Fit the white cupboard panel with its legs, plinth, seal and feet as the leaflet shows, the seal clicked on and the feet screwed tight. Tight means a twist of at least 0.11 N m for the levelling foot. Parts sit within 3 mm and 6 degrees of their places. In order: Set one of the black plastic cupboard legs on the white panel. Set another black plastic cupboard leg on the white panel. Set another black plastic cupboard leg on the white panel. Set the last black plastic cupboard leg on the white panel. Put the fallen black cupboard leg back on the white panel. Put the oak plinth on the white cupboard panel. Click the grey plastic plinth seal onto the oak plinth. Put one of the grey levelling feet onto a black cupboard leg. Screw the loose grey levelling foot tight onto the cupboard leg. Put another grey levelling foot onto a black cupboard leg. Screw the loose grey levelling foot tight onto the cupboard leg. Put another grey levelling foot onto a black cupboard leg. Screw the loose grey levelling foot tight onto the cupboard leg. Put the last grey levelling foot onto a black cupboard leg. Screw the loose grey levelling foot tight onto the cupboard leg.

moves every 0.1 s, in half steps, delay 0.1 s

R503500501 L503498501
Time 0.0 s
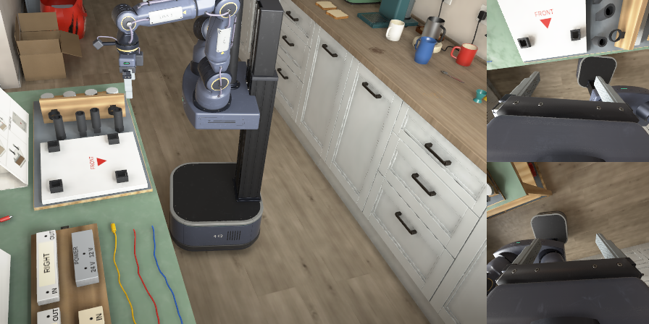C539 R409682749500600500488500599110e484630772 L424695577500600500488500599110e494628610

B501502503
B502507510
B504514521
B506520532
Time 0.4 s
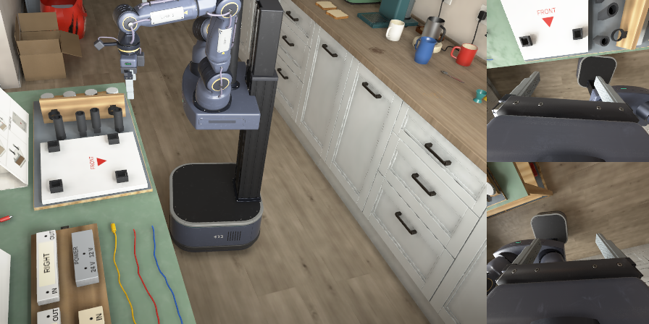C539 R408682748500600500487500599110e483630770 L425695576500600500487500599110e495628609

B508527542
B510534551
B511540560
B511544567
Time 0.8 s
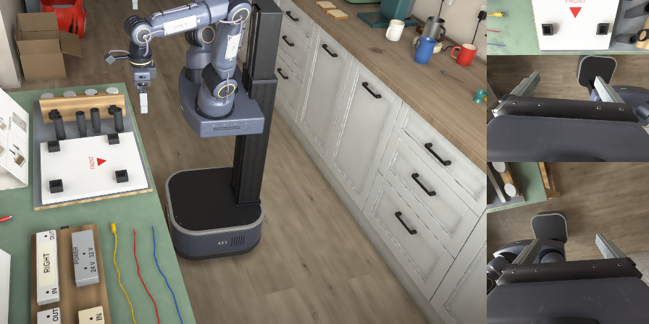C539 R400682721500600500474500596110e472630757 L440695553500600500474500596110e503628598

B512547572
B513551578
B514553581
R502498499 L502500499 B514556584
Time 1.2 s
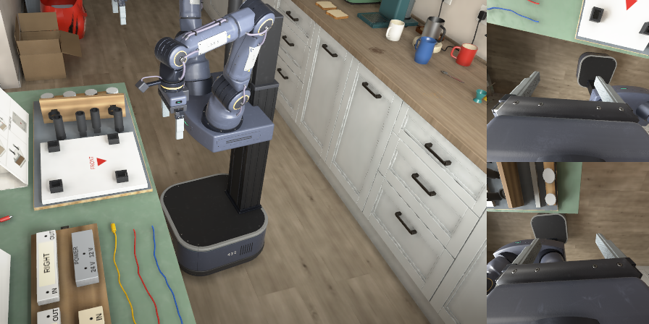C539 R393682679500600500454500589110e457630730 L468695523500600500454500589110e520628581

B513555583
B513554582
B513553581
B513549575
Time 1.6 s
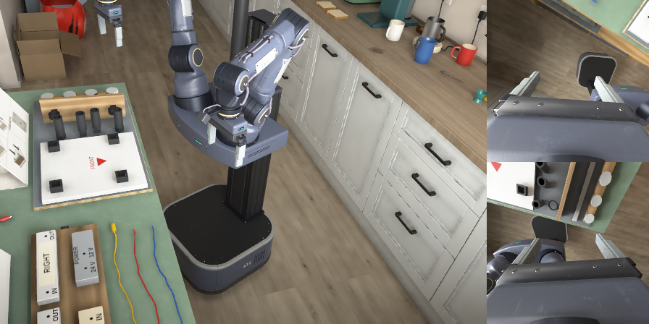C539 R398681630500600500434500575110e447630695 L508695496500600500434500575110e544628565

B512547571
B511542564
B510537557
B509530548
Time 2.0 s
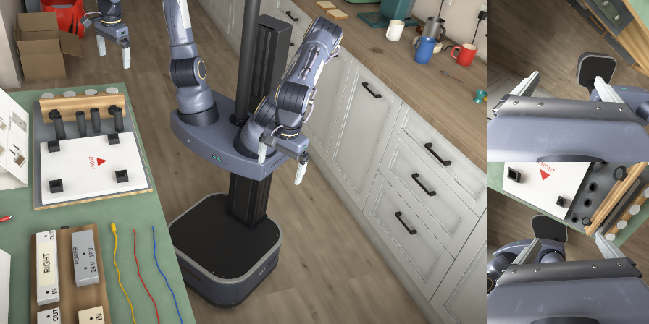C539 R410681591500600500420500561110e446630664 L544695482500600500420500561110e567628557

B507524538
B505517526
B503511517
hold
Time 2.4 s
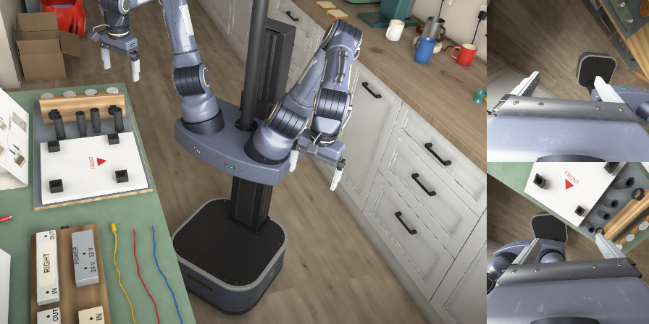C539 R419681573500600500415500552110e447630647 L563695478500600500415500552110e580628555

hold
hold
hold
hold
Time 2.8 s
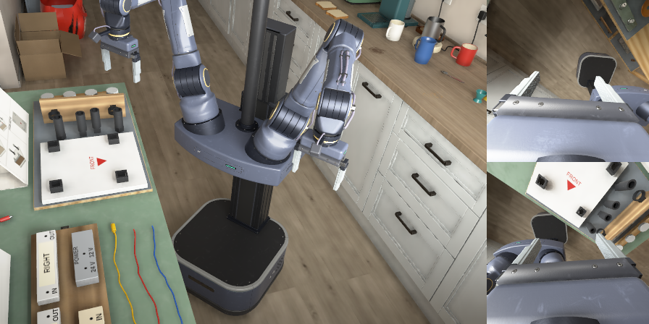C539 R419682573500600500414500552110e447630645 L564695479500600500414500552110e581628554

R491526522500496500500
R481554544500492500460
R477574556500488500460
R478580554498486501460
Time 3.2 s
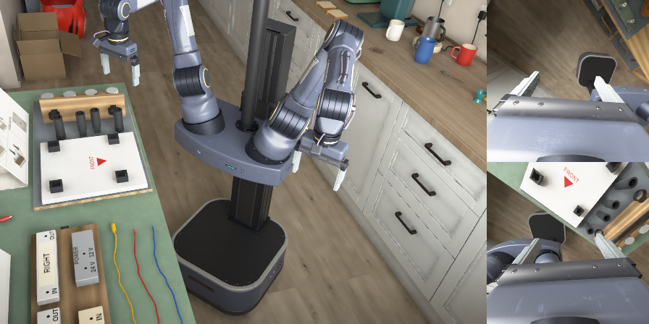C539 R417689578500600500413500548110e448631648 L564695478500600500414500552110e581628554

R477584552500488500500
R475588553500488500500
R475588553500488500460
R477586552498488501470
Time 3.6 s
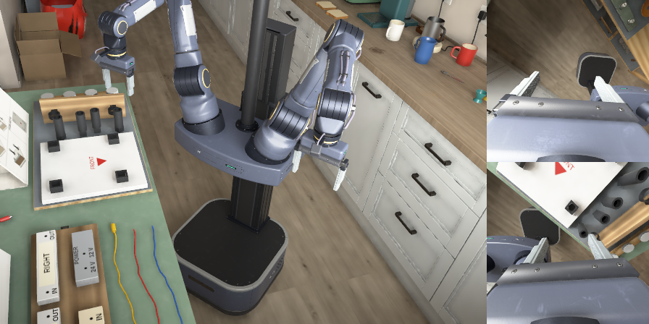C539 R412707589501600500408500540073e451632653 L564695478500600500414500552110e581628554

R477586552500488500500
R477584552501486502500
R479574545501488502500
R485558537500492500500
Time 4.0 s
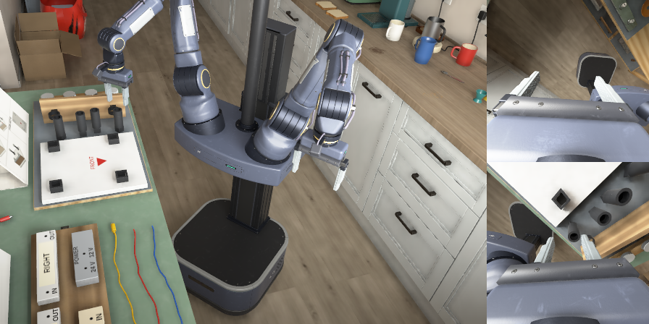C539 R407725599500600500405500531050e452631652 L564695478500600500414500552110e581628554

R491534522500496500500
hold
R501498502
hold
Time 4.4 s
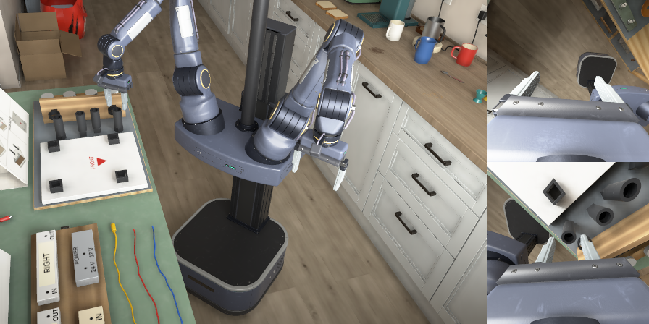C539 R405731603501600500404501529050e451630649 L564695478500600500414500552110e581628554

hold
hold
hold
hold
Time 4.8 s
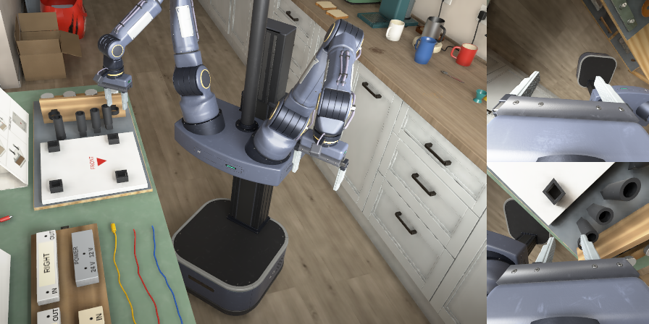C539 R405731603500600500404500529050e451630649 L564695478500600500414500552110e581628554

hold
R479500507501490502500
R456500515501482502500
R449500519498480501500
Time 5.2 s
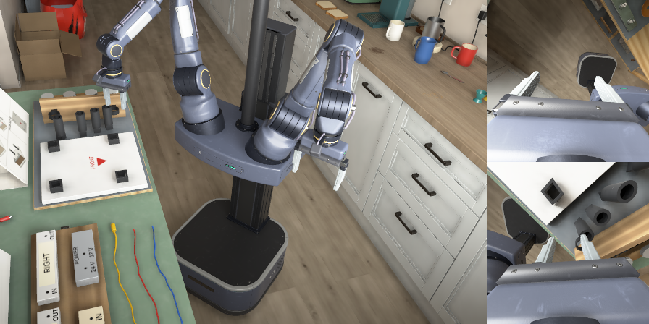C539 R402731604500600500403500524050e451630649 L564695479500600500414500552110e581628554

R459498516498484501500
R476498510500490500500
hold
hold
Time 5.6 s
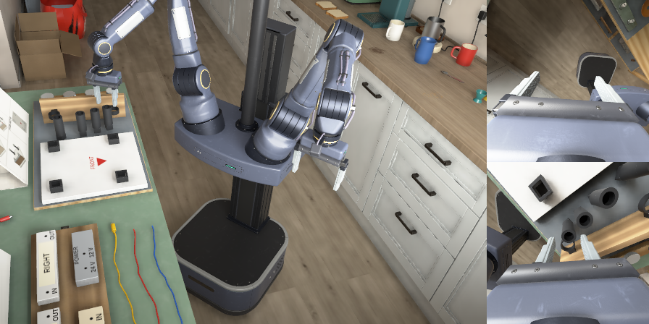C539 R395731606500600500401500515050e449629643 L564695478500600500414500552110e581628554

hold
hold
hold
hold
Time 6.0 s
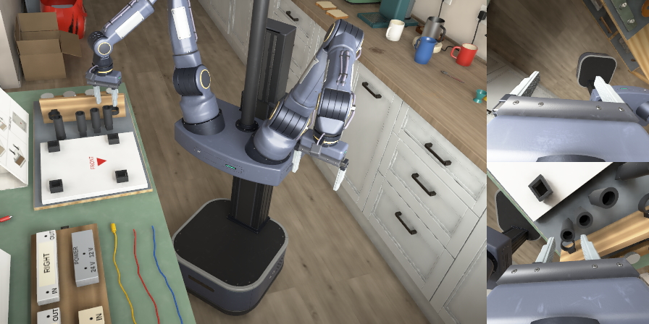C539 R395731606500600500401500515050e449629643 L564695478500600500414500552110e581628554

R503498501
hold
hold
hold
R501528502
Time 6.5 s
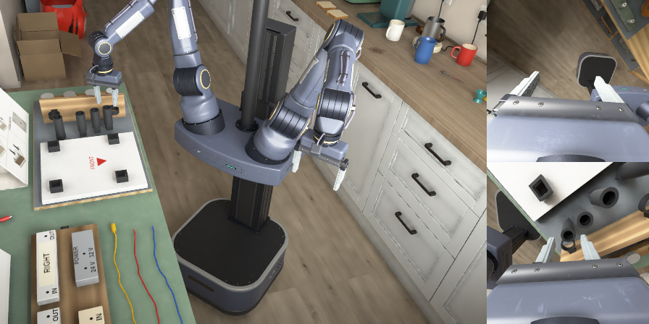C539 R395731606500600500401500515050e449629643 L564695478500600500414500552110e581628554

R501552502
R501560502
R500546500
R501526502
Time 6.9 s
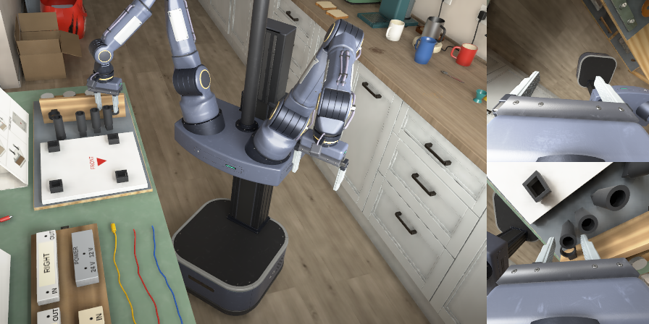C539 R395738606500600500401500515050e445628636 L564695478500600500414500552110e581628554

R501508502
hold
R501500502501500502470
hold
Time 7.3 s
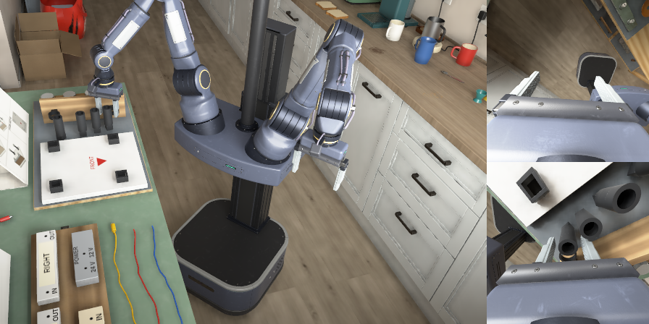C539 R395743606500600500401500515050e443628632 L564695478500600500414500552110e581628554

hold
hold
hold
hold
